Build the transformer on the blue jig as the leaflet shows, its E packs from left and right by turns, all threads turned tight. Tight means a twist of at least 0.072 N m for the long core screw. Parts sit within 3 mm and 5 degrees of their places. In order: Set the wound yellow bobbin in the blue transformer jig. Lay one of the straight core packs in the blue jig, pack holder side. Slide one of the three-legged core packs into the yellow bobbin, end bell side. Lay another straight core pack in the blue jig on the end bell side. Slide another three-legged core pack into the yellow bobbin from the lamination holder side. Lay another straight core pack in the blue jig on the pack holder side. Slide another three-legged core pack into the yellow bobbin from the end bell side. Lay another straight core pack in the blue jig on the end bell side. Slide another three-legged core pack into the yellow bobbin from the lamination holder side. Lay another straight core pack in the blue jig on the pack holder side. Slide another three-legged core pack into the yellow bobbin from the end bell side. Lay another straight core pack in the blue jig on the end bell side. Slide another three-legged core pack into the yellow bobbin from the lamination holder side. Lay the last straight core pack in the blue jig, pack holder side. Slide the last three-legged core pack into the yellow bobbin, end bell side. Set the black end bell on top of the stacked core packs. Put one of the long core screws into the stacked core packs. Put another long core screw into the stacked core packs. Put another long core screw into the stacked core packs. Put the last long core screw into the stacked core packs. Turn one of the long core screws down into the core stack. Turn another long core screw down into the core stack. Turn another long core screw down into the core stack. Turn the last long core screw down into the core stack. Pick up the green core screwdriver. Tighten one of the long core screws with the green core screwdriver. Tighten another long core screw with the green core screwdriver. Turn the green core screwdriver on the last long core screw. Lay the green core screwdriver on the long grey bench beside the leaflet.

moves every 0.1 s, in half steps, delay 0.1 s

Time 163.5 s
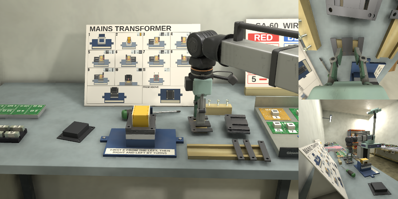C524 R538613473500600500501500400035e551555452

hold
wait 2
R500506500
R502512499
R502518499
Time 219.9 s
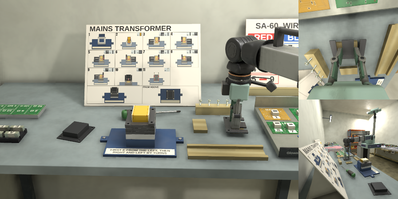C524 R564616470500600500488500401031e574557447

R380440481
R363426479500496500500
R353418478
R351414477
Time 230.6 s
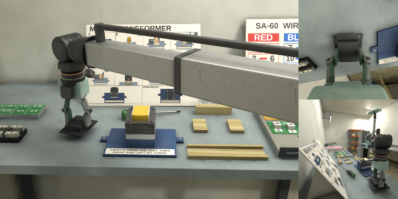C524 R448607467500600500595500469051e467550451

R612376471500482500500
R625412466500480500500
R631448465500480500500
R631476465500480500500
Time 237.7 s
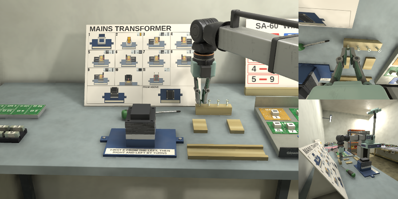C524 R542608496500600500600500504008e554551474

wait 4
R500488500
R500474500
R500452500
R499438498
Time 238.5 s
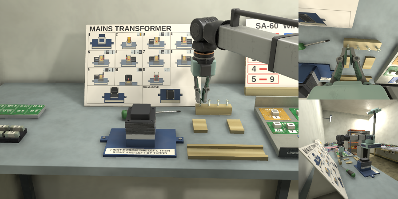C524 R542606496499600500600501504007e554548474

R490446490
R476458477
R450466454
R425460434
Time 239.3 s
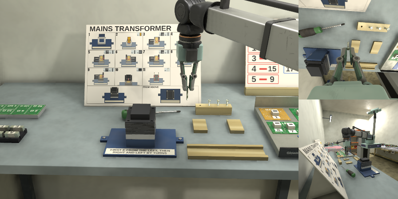C524 R527590483500600500600500504007e541535461

R391438400
R392450402
R392464399
R393478401
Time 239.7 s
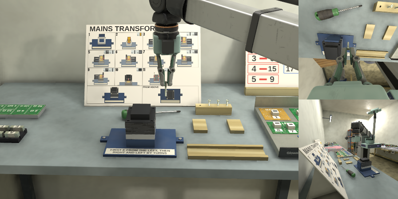C524 R509579466500600500600500504007e525526447

R395492405
R404508412
R422530429
R444548448
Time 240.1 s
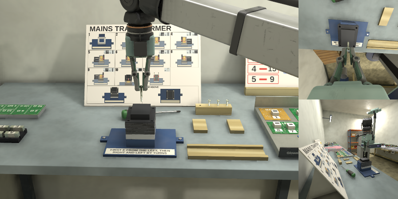C524 R492577450500600500600500504007e510524433

R468550472
R486544487
R495526496
R499512498
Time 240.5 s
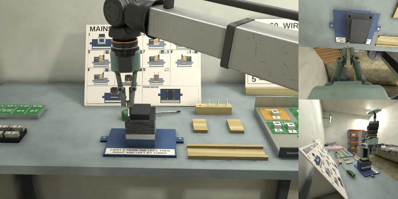C524 R485585444500600500600500504007e504530427

hold
R500502500
hold
hold
R500502500
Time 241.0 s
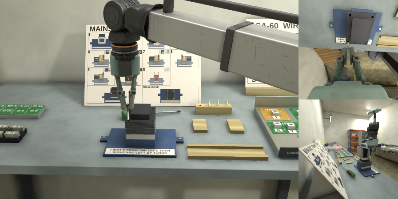C524 R485586444499600500600501504007e504532427

R500504500
R500510500
R500516500
R500524500
R500530500
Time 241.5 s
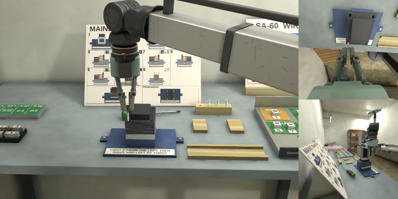C524 R485588444499600500600501504007e504533427

R500534500
R500534500
R500530500
R500526500
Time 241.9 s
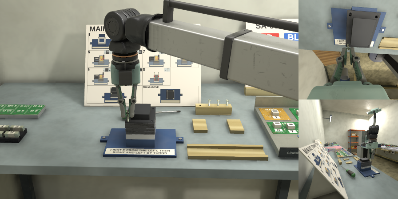C524 R485593444500600500600500504007e504538427

R500520500
R500514500
hold
hold
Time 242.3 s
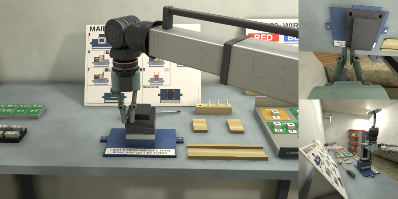C524 R485597444500600500600500504007e504541427

R500500500
hold
hold
R496500500500548500500
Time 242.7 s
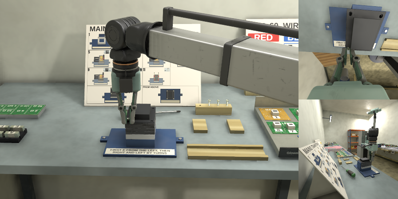C524 R485597444500600500600500504007e504541427

R492500502500598500500
R489500504500636500500
R488500507500650500500
R489500508500656500500
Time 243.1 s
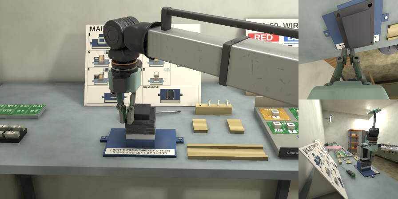C524 R484597444500600500589500454007e502541428

R491500512500658500500
R493500513500658500500
R496500514500648500510
R499500510500608500504
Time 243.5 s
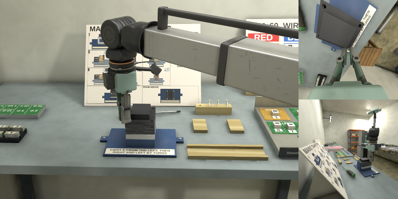C524 R482597446500600500519500402007e501541429

hold
R499500503
hold
hold
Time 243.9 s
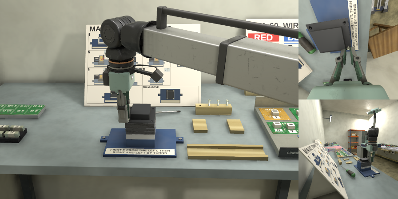C524 R482597447500600500484500401012e501541430

hold
R500494500
R500486500
R500474500
R503466501
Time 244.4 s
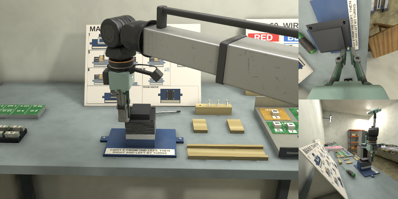C524 R482596447500600500483500401012e501541430

R511466508500492500500
R525470521500480500504
R553478542500460500500
R578482562500442500500
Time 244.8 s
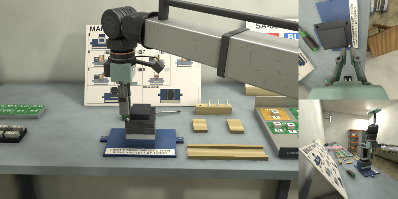C524 R484591448500600500487500401012e502536431

R601488579500426500500
R611494590500416500500
R618500595500410500500
R619506597500408500500
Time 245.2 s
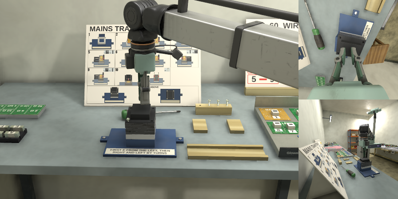C524 R500589461500600500531500405016e519534445

R621514596500408500500
R621524596502408499500
R621536596502408499500
R619546597502408499500
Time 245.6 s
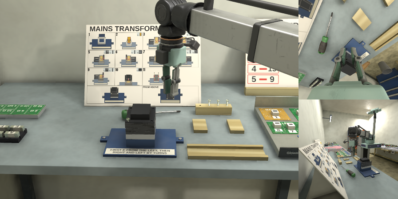C524 R520591477500600500574500433016e537537459

R619552597500408500500
R617554593500410500500
R604548582500420500500
R585540567502434499500
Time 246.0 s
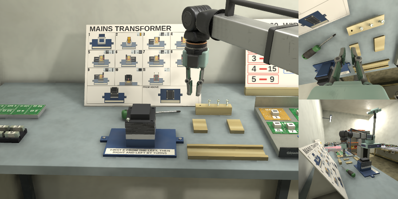C524 R540600493499600500598500478016e554544473

R557530546502454499500
R533520527502474499500
hold
hold
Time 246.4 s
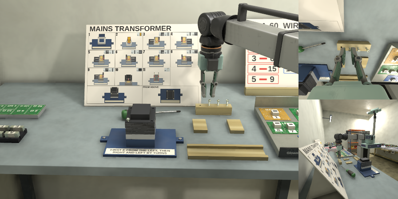C524 R549605501500600500600500504016e560548478

hold
hold
R500506500
R500512500
R500518500
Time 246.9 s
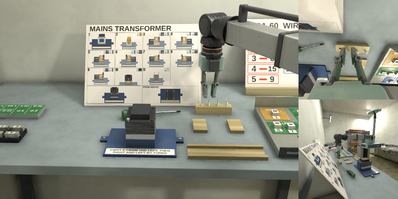C524 R550605501500600500600500504016e560548478

R500520500
hold
hold
hold
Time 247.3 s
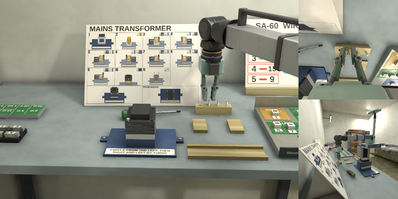C524 R550608501500600500600500504016e560551478

R500500500500500500484
hold
hold
hold
hold
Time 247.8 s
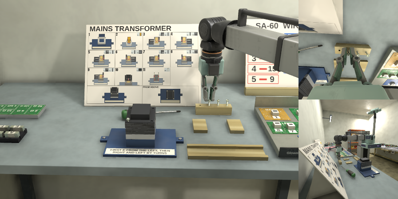C524 R550608501500600500600500504008e560551478

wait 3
R500488500
R500474500
R500452500
R496438497
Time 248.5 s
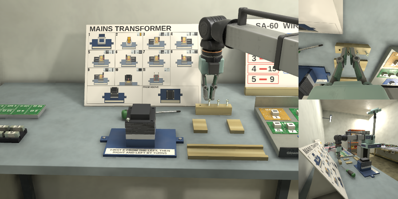C524 R550607501500600500600500504007e560549478

R481442486
R459454470
R425458447
R397450429
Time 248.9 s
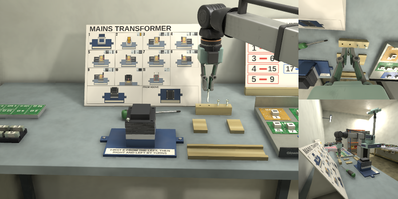C524 R547597499500600500600500504007e558541476

R379440416
R370440409
R368454408
R370468409
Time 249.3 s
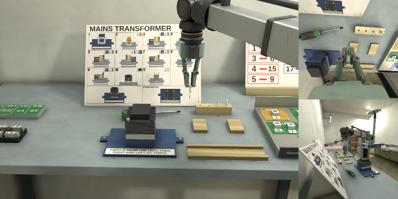C524 R529589487500600501600500504007e542534465

R377484413
R389494422
R416504443
R449514464
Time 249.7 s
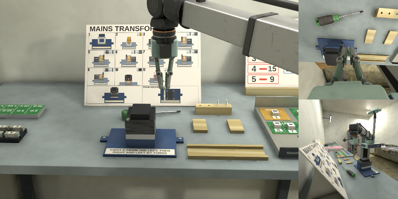C524 R508585472500600500600500504007e523530452

hold
hold
hold
R500502500
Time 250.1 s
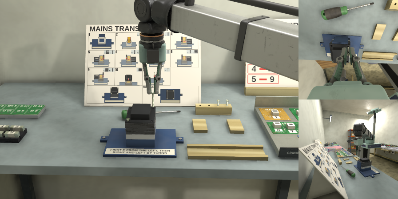C524 R502586468500600500600500504007e518532448

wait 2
R500502500
R500504500500498500500
R500510500
R500516500
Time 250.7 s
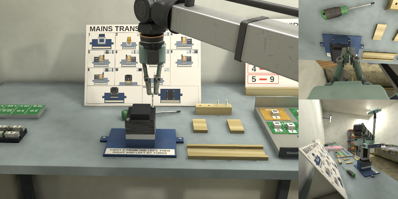C524 R502587468500600500600500505007e518532448

R500522500
R500528500
R500532500
R500534500
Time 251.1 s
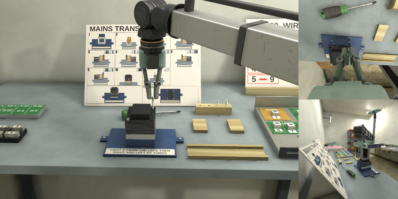C524 R502591468500600500600500505007e518535448

R500532500
R500528500
R500520500
R500514500
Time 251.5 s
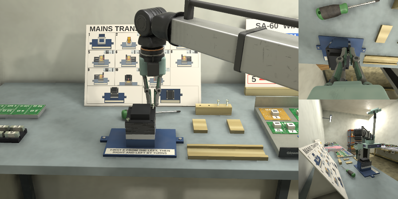C524 R502596468500600500600500505007e518540448

hold
hold
hold
R504502500500550500500
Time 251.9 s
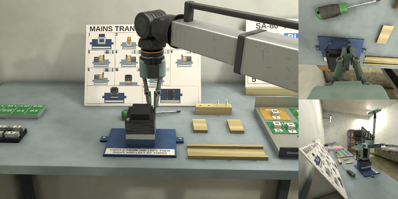C524 R502597468500600500600500505007e518541448

R508502498500600500500
R511502496500638500500
R512502493500650500500
R509502491500656500500
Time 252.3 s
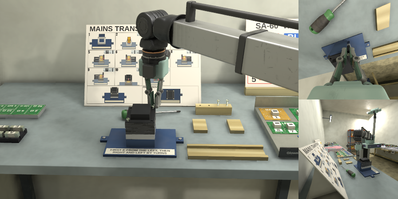C524 R503597467500600500583500444007e519541448

R508502489500656500500
R504502486500658500500
R502502487500650500510
R500502491500608500505
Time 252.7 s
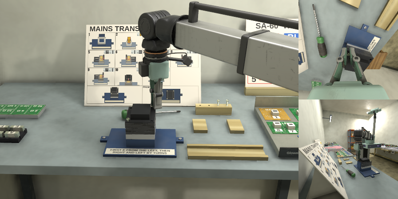C524 R504597466500600500520500402007e520541446

R500502496500560500500
R499500498
hold
hold
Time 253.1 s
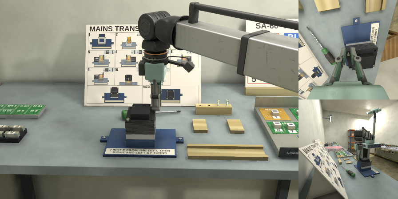C524 R504597465500600500483500401012e520541445

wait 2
R500494500
R500486500
R500474500
R501466502
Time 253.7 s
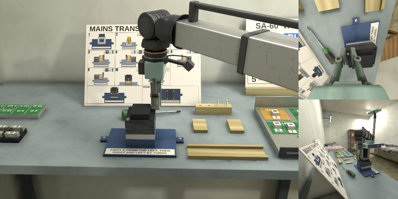C524 R504595465500600500483500401012e520540445

R504472503500492500500
R510484506500484500500
R519496510500468500500
R530500518500450500503
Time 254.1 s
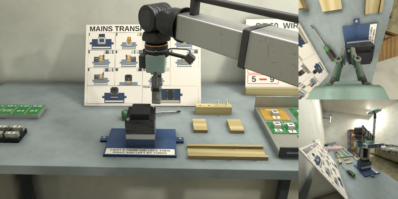C524 R506592465500600500491500400012e521537446

R541500525500428500500
R551500531500412500500
R558500534500400500500
R561500537500392500500
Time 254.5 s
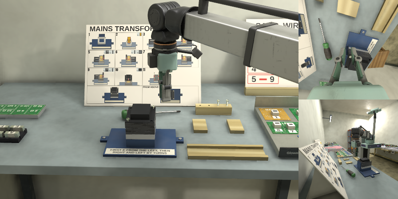C524 R512592469500600500529500404016e526537449

R562502539500388500500
R564504538499386498500
R564508538499386498500
R565510540500386500500
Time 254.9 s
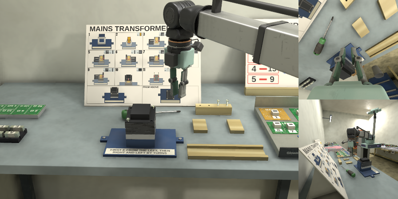C524 R524592476500600500584500446015e538537456

R565514540500388500500
R565518540500388500500
R564522538500386500500
R564524538500386500500
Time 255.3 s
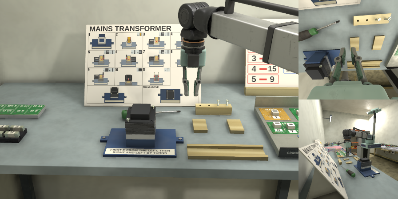C524 R534595483500600500600500508015e547540461

R564526538502386499500
R565526540502386499500
R564528538502386499500
R565528540500388500500
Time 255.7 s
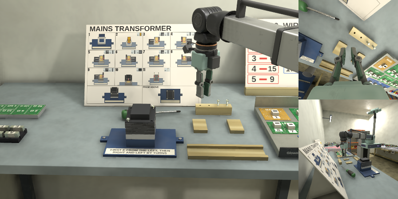C524 R545599489500600500575500566015e556543467

R561526537500390500500
R561522537500394500500
R552518533502406499500
R545514528502422499500
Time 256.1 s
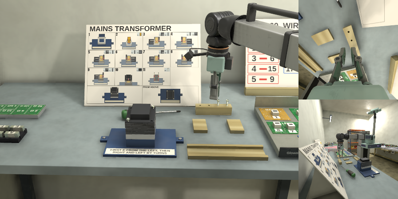C524 R554603495499600500530500595015e563546471

R531510519502442499500
R520506512500460500500
R513504507
hold
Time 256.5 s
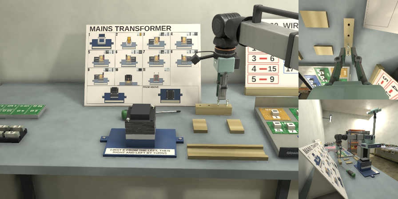C524 R559605498500600500498500600015e568548474

hold
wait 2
R499504498
R499510498
R497516499
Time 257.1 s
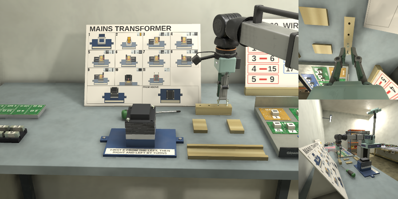C524 R560605498500600500496500600015e569549475

R498520501
hold
R500508500
hold
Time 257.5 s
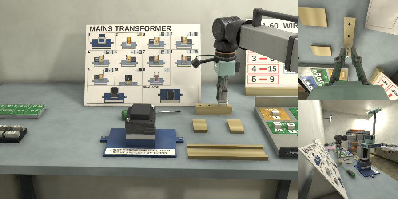C524 R560608498500600500496500600016e569551475

R500500500500500500484
R500500500
hold
hold
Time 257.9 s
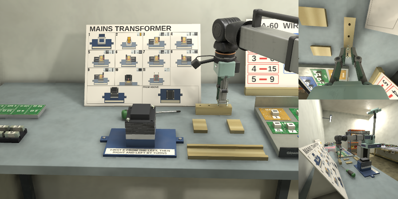C524 R560608498500600500496500600008e569551475

hold
hold
R500488500
R500474500
R500452500
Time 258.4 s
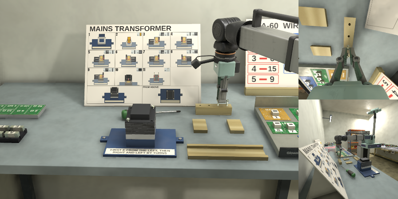C524 R560607498500600500496500600007e569549475

R499438498
R489446488
R472460474
R444470448
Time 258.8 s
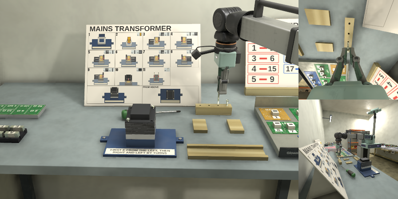C524 R559598497500600500496500600007e568542473

R421468427
R402460408
R392454399
R388452395
